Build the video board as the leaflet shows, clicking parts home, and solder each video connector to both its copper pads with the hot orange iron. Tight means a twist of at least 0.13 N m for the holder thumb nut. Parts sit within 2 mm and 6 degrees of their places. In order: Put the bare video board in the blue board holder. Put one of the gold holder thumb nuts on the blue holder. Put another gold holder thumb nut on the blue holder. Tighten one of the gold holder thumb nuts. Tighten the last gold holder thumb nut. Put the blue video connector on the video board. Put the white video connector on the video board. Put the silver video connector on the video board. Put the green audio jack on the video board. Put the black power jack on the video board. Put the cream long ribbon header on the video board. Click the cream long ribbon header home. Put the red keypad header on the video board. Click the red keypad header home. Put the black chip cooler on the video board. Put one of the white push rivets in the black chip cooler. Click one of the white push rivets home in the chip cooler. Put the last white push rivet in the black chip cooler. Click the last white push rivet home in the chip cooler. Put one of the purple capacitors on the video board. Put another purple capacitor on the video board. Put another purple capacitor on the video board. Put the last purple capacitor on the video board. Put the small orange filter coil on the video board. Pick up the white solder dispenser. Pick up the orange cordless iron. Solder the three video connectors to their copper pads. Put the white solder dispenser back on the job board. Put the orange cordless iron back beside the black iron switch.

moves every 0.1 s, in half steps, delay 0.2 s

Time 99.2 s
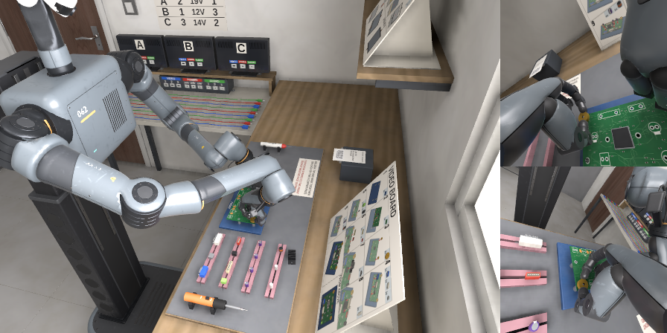C538 R490701444500600500437500578006t517529607i525560608m506544571r487540564e432628388 L499702477500600500400500493004t517469607i525441609m506456569r487459561e417661546

R505502493500606498500i500493497m500500499 L504500497500602498500t502490496i499510494
R503504495502604498500t502508497i500492496m500500499r500500499e437522432 L502500498500602500500t502489496i499511494m500499498r500499499
R503504493502598500500t502508497i499491496m500500499r500500499e433540457 L503500495498596500500t502489495i499512493r500499499
R501504494502594500500t502509497m500500499r500500498 L503502495498592502500r500499499
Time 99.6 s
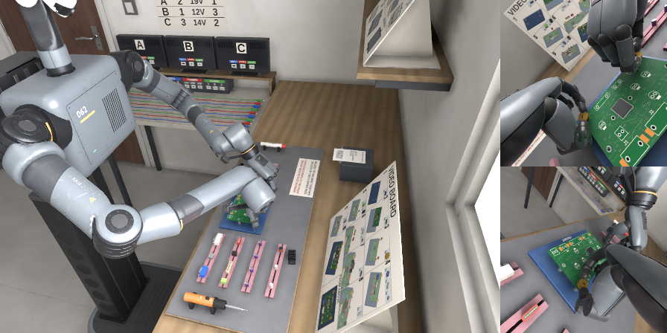C538 R491701444500600499495501600006t516530607i525560608m506544570r487541563e422631370 L500702477500600500415500552004t517469607i525441609m506456565r487459558e424647561

R501502494502594498500i499490495m500500498 L503502495500592502500t503489496i499511494
R501504494500594498500t502510496 L503500495500592500500
R499504494500600498500i499489494 L501500496498598500500
R499504494500606498500t503511496i499488493m500500499r500501499 L501500496496604503500
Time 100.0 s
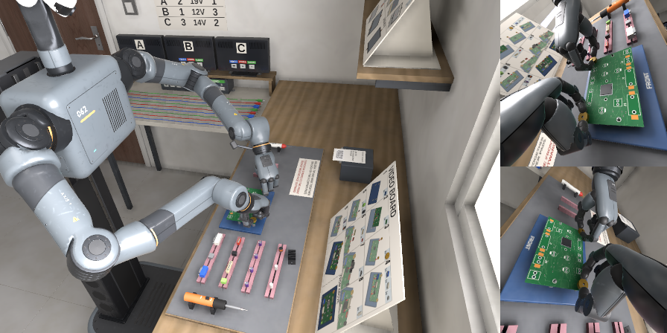C538 R491701443500600500569500572005t516530607i525560609m506544569r487541561e409641365 L500702477500600501477499597005t516469607i525441609m506455564r486457557e440630564

R499504494500608498500m500501499 L499500494498606502500
R499504494498604500500t503512495i499487492m500501498r500501498 L499498494498600502500
R499504494498584500500 L499498494500582502500
R499502494498558498500t502509497i499490495 L499498494500558502500t501493497i499507496
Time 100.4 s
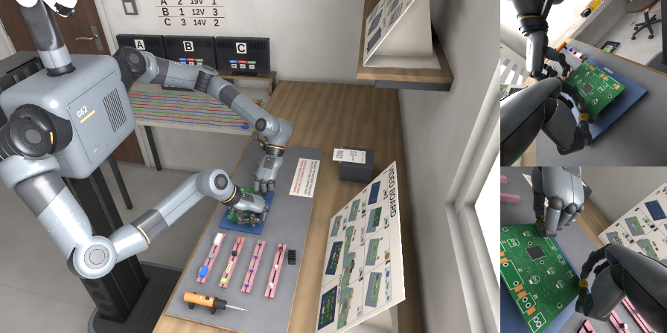C538 R490701442500600500599500515005t516531607i525560609m506544567r487542560e400657378 L500702477501600500540500592005t517469607i525441609m506455564r486457557e451630551

R499502494498530498500t501503499i500497499m500500501r500500501 Lt500498499i500502499
R499502494500508500500t500499500i500501500 Lt500501500i500499500
R499502496500498500500t500498500i500502500 L499498496500498500500t500501500i500499500
R501502496500490500500t500498500i500503500 L499498496500492500500t500502500i500498500
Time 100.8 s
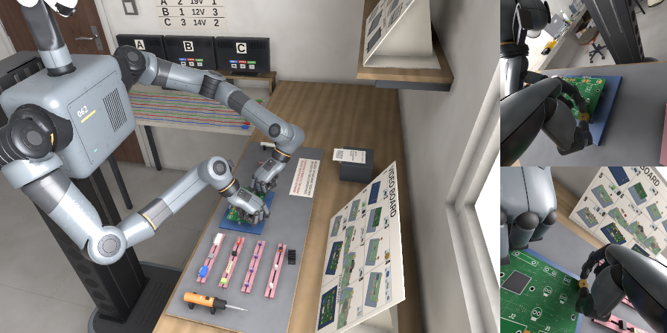C538 R490701442501600500592499461006t516530607i525560609m506545566r487542559e399662391 L500702477500600500581500559005t517470607i525441609m506455564r486457557e457630541

R502500498500474500500t500497500i500503500 L502498498500476500500t500503500i500498500
R502498500500456500500t500496500i500504500e500484453 L502498502500456500500t500505500i501494500m500500502r500501502
R503498504500430502500 L501498506500430500500m500500506r500501505
R503498504500408502500t501499500i500503500m500499504r500499504 L501500506500410500500t500501500m500502507r500502506
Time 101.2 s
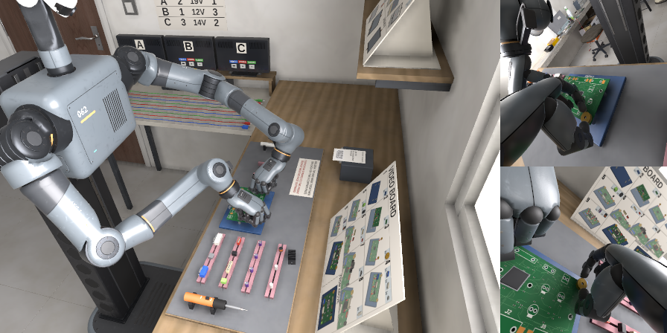C538 R490701441500600500595500469010t516528607i525563609m506545567r487542559e399661388 L500702476500600500576500565009t517472607i525439609m506455564r486457557e456630543

R501498504502396500500m500500505r500499505 L501500504500402500500t500499500m500501507r500501506e450492574
R501498504502394500500m500500505r500499505 L503500504500398498500t500498500m500500505r500501505
R502496502502400502500m500500504r500499503 L500502502500402498500e443502557
R502498502502406502500t500501501r500499502 L498502502498408498500m500500502r500500502e438528538
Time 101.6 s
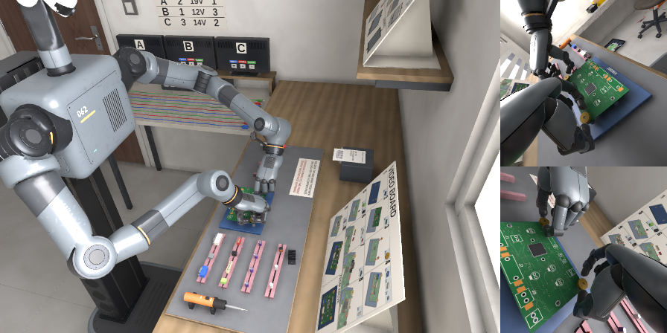C538 R491701442500600499598500520014t517525607i526566609m506544569r487541562e401653373 L500702477500600501534500594014t517475607i526434609m506457570r487459562e447630556

R502498502502406502500m500500502 L498500502498406498500m500500501
R502498502502406502500m500500501r500500501 L498500502498406498500
R501496504502402502500 L498500502500402498500e425588481
R497496507502396502500 L498500502502400498500
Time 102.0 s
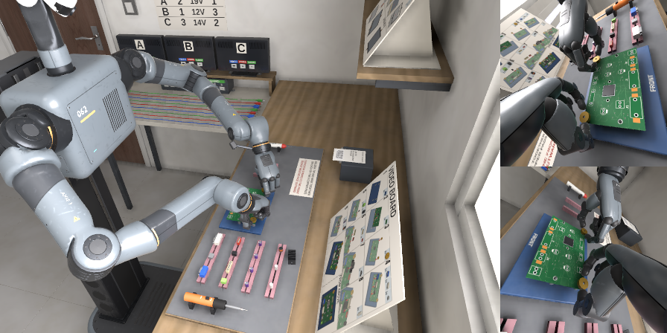C538 R491701443500600499551501586013t517526608i526567609m506544574r487540566e413637364 L500702477499600500456499590013t517474607i526434609m506457574r487460566e435634565

R497496507502394502500 L498500502502396498500
R497498507503392504500 L499500504502394498500
R495500505501406504500 L499502504502406498500
R495500505500428502500i500499500 L496504501502430498500i500501499
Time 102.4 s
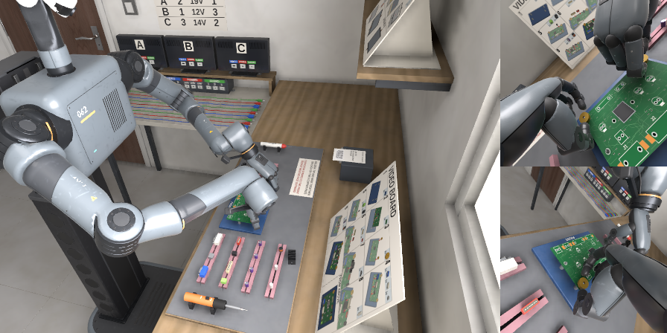C538 R491701443501600499489501599013t517526608i526567609m506544575r487540567e426630375 L500702477499600500412499547013t517474607i526434609m506456575r487460567e421652557

R496500503498456500500t500504500i499495500 L496504499504458499500t500495500i499506499
hold
Rt500504500i499495500 L500500500502498500500
R500500500500502500500t500498499i500499499 L500500500500504500500t500502500i500499500
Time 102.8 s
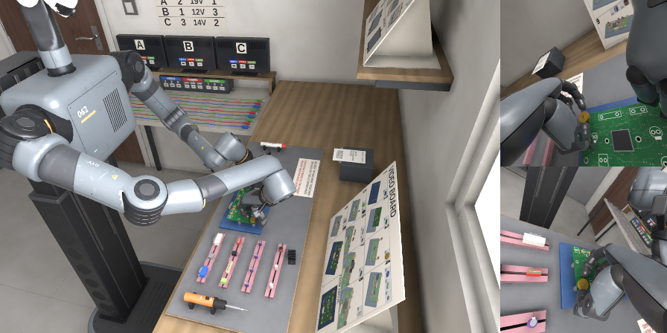C538 R490701444500600501432500573011t517527608i526565609m506544575r487540567e434627392 L499702478500600499401500486011t517473607i526435609m506456575r487460567e416662543

R500500500500504500500t501504497i500495497m500500499r500500499 Lt501494497i499507496m500500499r500500499
Rt502512494i499489493m500500497r500500497 Lt502485493i499515492m500500497r500500497
Rt503520491i499483490 Lt503480490i499518489
Rt503516493i499485492m500500497r500500497 Lm500500497r500500497
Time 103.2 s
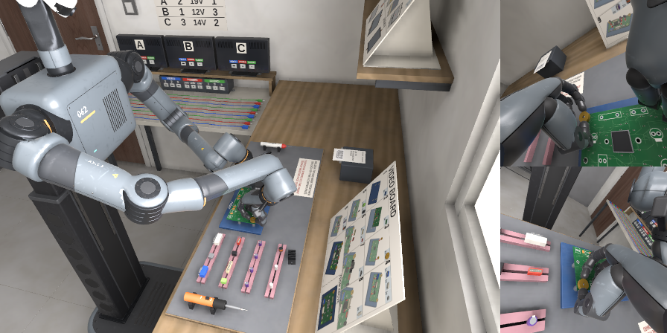C538 R490701444500600500432500573007t517529607i525560608m506544574r487540566e434627392 L499702478500600500401500486007t517471607i525439608m506456574r487460566e417662543

Rt503518492i499483490m500500497r500500497 Lt505480490i499519488m500500497r500500497
R500500500500512500500t503519491i498482489m500500497r500500497 L500500502500514500500m500500497r500500497
R500502502500532500500m500500497r500500497 L500500502500534500500i499519489m500500497r500500497
R502502502500558500500i499483489m500500497r500500497 L502502502500564500500t506482491i499518489m500500497r500500497e513460563
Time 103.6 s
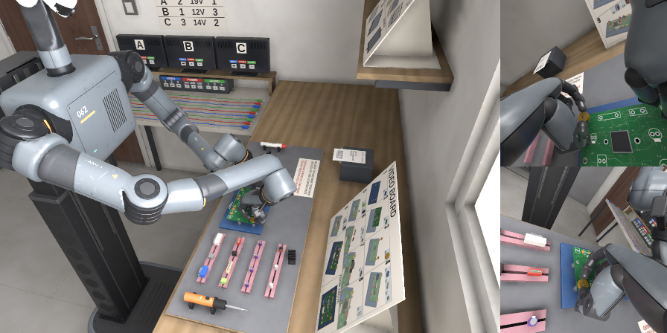C538 R490701444500600500432500573005t517530607i525560608m506544570r487540562e434627392 L499702477500600500401500486004t515469607i525440608m506456570r487460562e417662543

R504502499500582500500t504517492i499484490m500500497 L504502499500592500500t506483492i499517490m500500497
R506502499500596500500t503516492i499485491m500500497r500501498e448514412 L504502499500608500500t507485492i499515491m500500497r500499498
R506502497500600500500m500500497 L504502497500610500500t507486493i499514492
R505504495502594500500t503514493i499486492m500501498r500501499 L504502497500604500500t506487494i499513493m500499498r500499499
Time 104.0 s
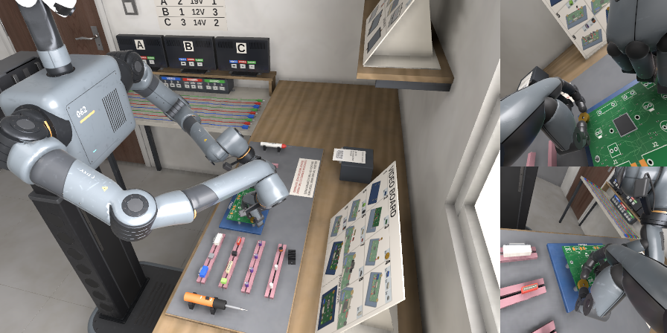C538 R490701444500600499466501594005t516530608i525560609m506544567r487540559e428630380 L500702477500600500405500530004t514469607i525440609m506456566r487460559e419655555

R503504495502588498500i499487492r500501499e439534456 L503502495500600502500t506487494i499512493r500499499
R503504495502584498500r500501499 L503504495500594502500t505488494r500499499
R501502496502584500500t502513494r500501499 L504504497500592502500r500499499e562460475
R501502496500584500500e443566512 L501502496498594502500
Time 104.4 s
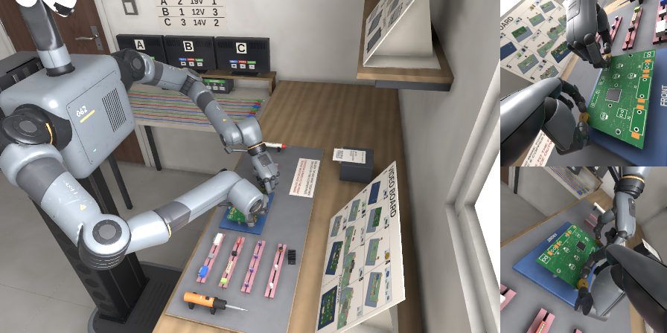C538 R491701443500600499534501594005t517530608i525560609m506545564r487542557e417634366 L500702477500600501453499588005t515469607i525440609m506455564r487458557e434634565

R501502496500590498500 L501502496498590502500t505486494
R501504494500598498500 L501500496498576500500
R499504494500604498500 L499500496498556500500
R499502494498606500500e478558583 L501500496500530500500
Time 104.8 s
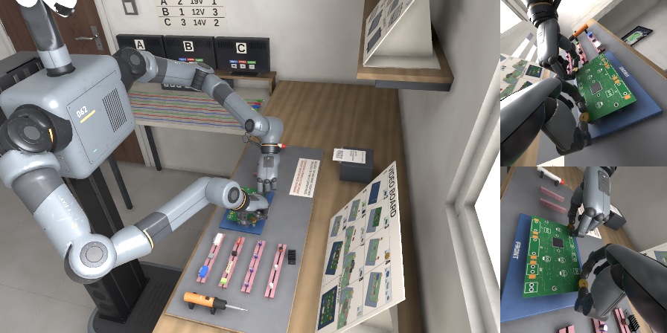C538 R491701443500600500583500555005t517530608i525560609m506545564r486543556e404647368 L500702477500600500518500598006t516470607i525440609m506455564r486457556e446629558

R499502494498600500500
R497502494498578498500
R499502496498552498500t501508497i499492496 Lt502491497i499508496
R499502496498524500500t500501499i500498499 L502500498500498500500t500499499i500502499
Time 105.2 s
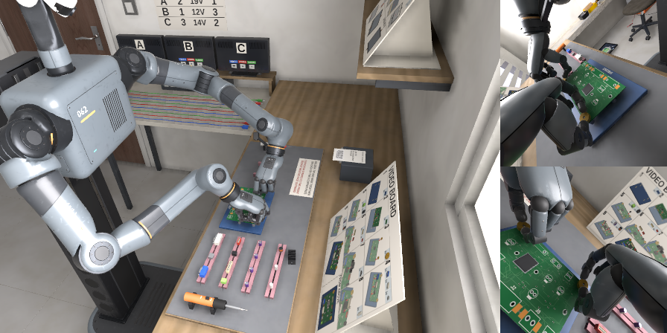C538 R490701442500600500599500483006t517530608i525560609m506545564r486543556e399660384 L500702477500600500542500591006t517470607i525440609m506455564r486457556e450630553

Rt500499500i500501500 L502500498500496500500t500501500i500499500
R501500496500496502500t500498500i500502500 L502500498500494500500t500502500i500498500
R500500498500488500500t500498500i500503500 L500500498500488500500t500503500i500498500
R500498500500472500500t500497500i500503500e498490468 L500498500500470500500t500503500i500497500
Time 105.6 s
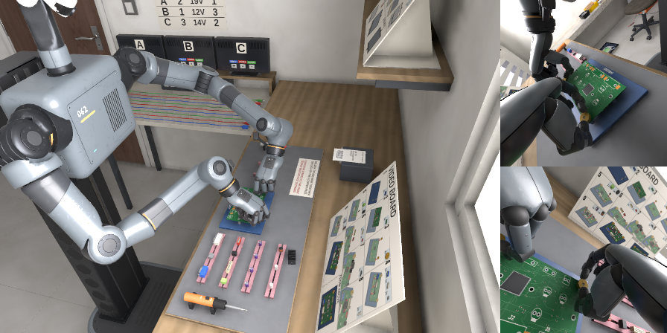C538 R490701442500600500592499460006t517530607i525560609m506545564r486543556e399662391 L500702477500600500541500591007t517470607i525440609m506455564r486457556e450630553

R500500502500452500500t500496500i500504500 L501500504500446500500t500504500i500496500
R503498504500430500500t500498500i500504500m500499505r500499504 L501500504500424500500t500502500i500496500m500501502r500501502
R502498502500418502500m500498507r500498506 L499502504500410500500t501500500m500500506r500501505e448506548
R502498502502416502500m500499508r500498507 L498500502500406500500t500499500m500501507r500501505e438528538
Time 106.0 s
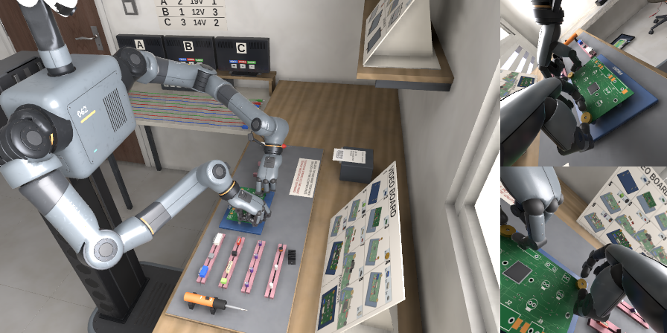C538 R490701441500600500597500474011t517527607i525563609m506545564r486543556e399660385 L500702476500600500526500597011t517474607i525437609m506455564r486457556e446629557

R502498502502416500500m500500506r500499505 L498500502500408498500m500501507r500501505
R503498504502414500500r500500504 L498500502499406496500m500500505r500501505e427570503
R503498504502408502500m500500502 L499500504499400496500r500501504
R500500502502404502500 L499500504500394498500m500499502r500501503
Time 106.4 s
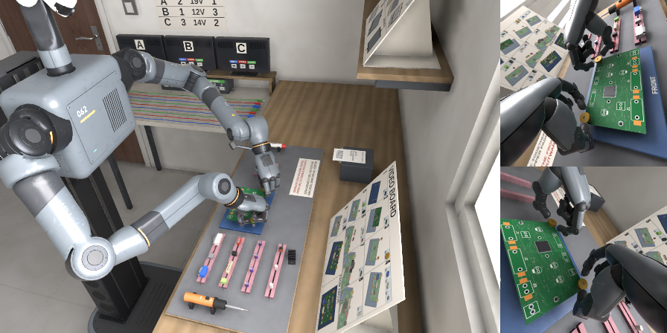C538 R491701442500600499595500533013t517525607i526566609m506543571r487540563e402652371 L500702477499600501462499592013t517475607i526434609m506456570r487459561e435634565

R502498500502404502500m500500501 L499500504500390498500m500500501
R502498500500404502500 L499502504502394498500r500500501
R501496504502400502500 L496502501502412500500
R497496507503394504500 L496504499502434500500
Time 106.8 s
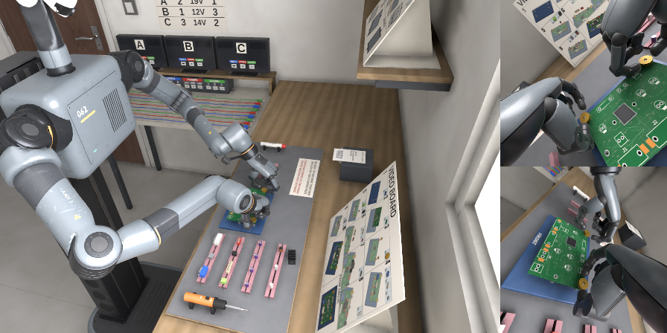C538 R491701443500600499545501589013t517525607i526566609m506543574r487541566e414636365 L500702477499600499406500533013t517475607i526434609m506456574r487460566e420653556

R496496509503392504500 L498504500504462499500
R496498509502396502500
R495500507500416502500
R495500505498438502500t500503500i500497500 Lt500498500i500503500
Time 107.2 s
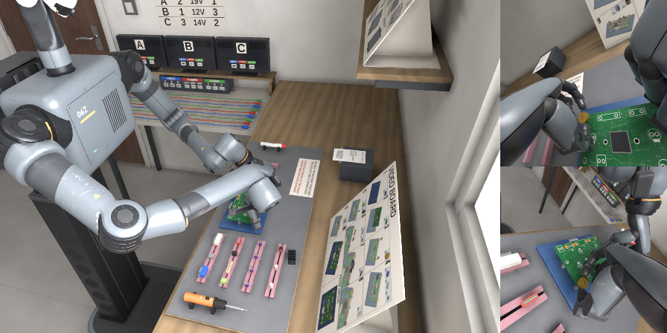C538 R491701443501600500480500598013t517525607i526566609m506544575r487541566e427630378 L499702477500600499401500486013t517475607i526434609m506456575r487460567e417662543

R496500501498466500500t500505500i499495500 L498498500500502500500t500495500i499505500
R500500498500490500500
R500500498500502500500t500498500i499495500 L500500498500504500500i499505500
Ri499495500 Lt500498500i500501500
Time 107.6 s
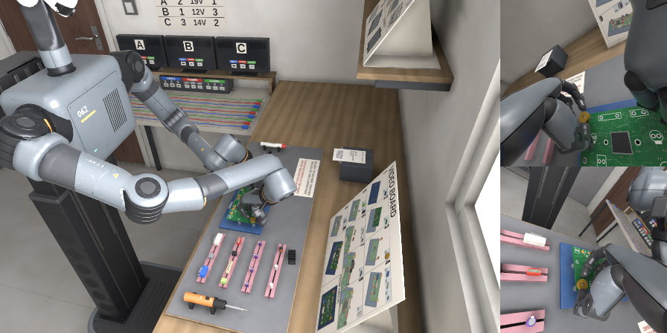C538 R490701444500600500431500572010t517528607i525564609m506544575r487541566e434627392 L499702478500600500401500484010t517473607i525436609m506456575r487460567e417662543

Rt501502499i500497498 L500500500t501495498i499507496m500500499r500500499
Rt501511496i499492494m500500497r500500498 Lt502487494i499514491m500500497r500500497
Rt502518493i499486490r500500497 Lt503481490i498519487
Rt502515494i499486492m500500497 Lm500500497r500500497
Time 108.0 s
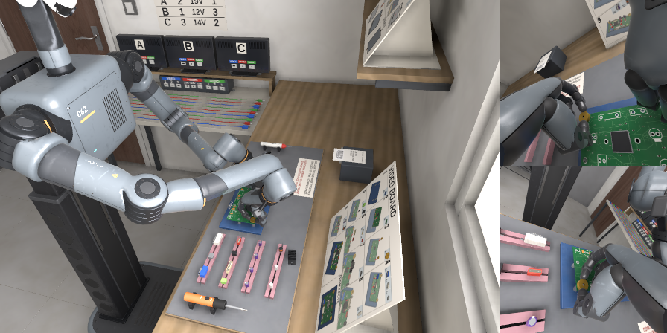C538 R490701444500600500431500573008t517527607i525559609m506544575r487541566e434627392 L499702477500600500401500486006t517470608i525439609m506456575r487460567e417662543

R500500500500504500500t502511496i499488494m500500497r500500497 L500500500500504500500t504484493i499518490m500500497r500500497
R502500502500516500500t503512495m500500497r500500497 L500500502500516500500t504488495i499514493m500500497r500500497
R502500502500532500500t504514494i499486492m500500497 L503502504500530500500t503492496i499511494m500500497r500500497
R504502501500552500500t505516493i499484490m500500497r500500497 L502502502500552500500t503490495i499512493m500500497r500500497e509468551
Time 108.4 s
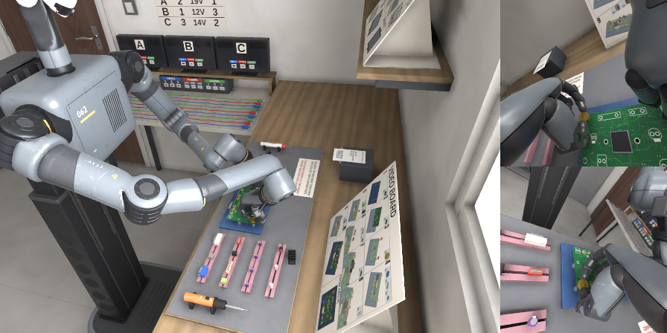C538 R490701444500600500432500574005t516530607i525559609m506544571r487541563e434627391 L499702477500600500401500487005t515469607i525439609m506456570r487460563e417662543

R504502499500568500500t505515493m500500497 L502502502500568500500t503488494i499513492m500500497
R506502499500576500500t504511495i499488493m500500497r500501497e458512426 L502502500500576500500t503485494i499515491m500500497r500499498
R506502497500578500500t504514494i499486492m500500497 L502502500500578500500t503483492i499517489m500500497r500499498
R506502497502564500500t505516493i499484490m500501498 L502502500500566500500t503481491i498519488m500499498
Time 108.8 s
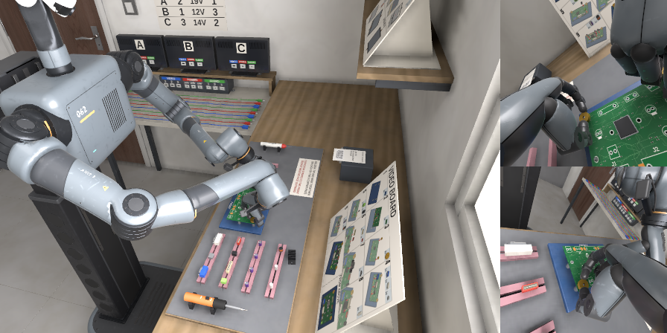C538 R490701444500600500462500593005t515531607i525559609m506544567r487541559e429630381 L500702477500600500402500522006t517470607i525440609m506456566r487460559e419656553

R504502497502546500500t505518491i499482488m500501498r500501499 L502502500500548500500t504479489i498521486r500499499
R504500499502526500500t505520490i498481487 L502502502500526500500
Lr500498499
R504502499 L502502502
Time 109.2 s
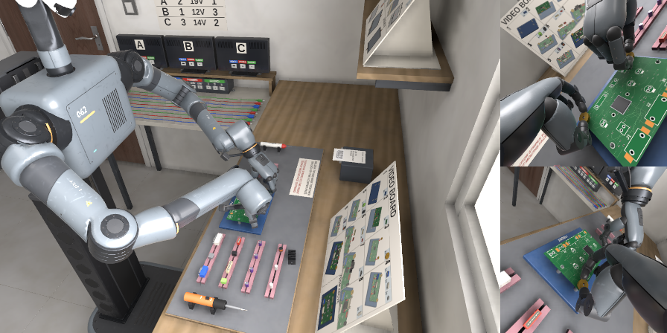C538 R490701444500600500505500600005t516531607i525559609m506544564r487542557e421632370 L500702477500600500421500561006t516469607i525440610m506455564r487459557e425645562

Rt506520490
R504502497498502500500 L502502502500504500500
R504502497498514500500 L502504500500530502500t505481491i499519487
R506502497498528500500 L502504498502558502500t505479489i498520485
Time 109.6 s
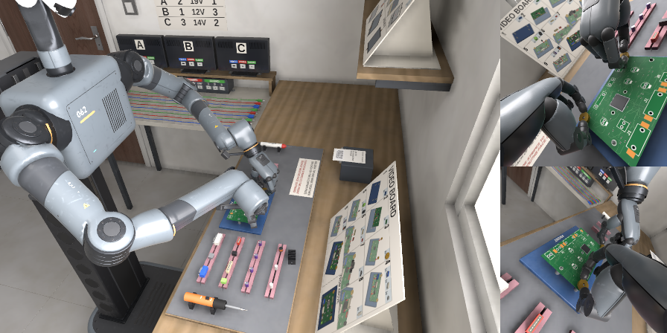C538 R490701443500600501513499599005t515531607i525559609m506545563r486543557e420632369 L500702477501600500426501567006t516469607i525440610m506455564r486457556e426644563

R506502497500548500500 L504504497500572500500
R505502495500564498500t506518491i499482488 L504504497500572500500
R503502495500572498500t507520489i499481486 L504502497500548500500
R503502493500574500500
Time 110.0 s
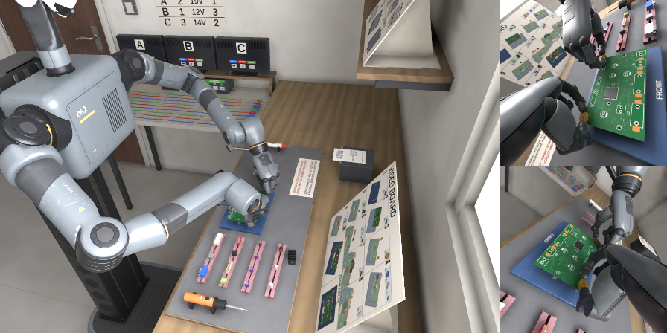C538 R491701443500600500539500592005t515531607i525559609m506545563r486543557e417633366 L500702477500600500459500591006t516469607i525440610m506455564r486457556e434635565

R503504493500576500500
R501502494500574500500
R501502494500560500500
R501502494500544500500
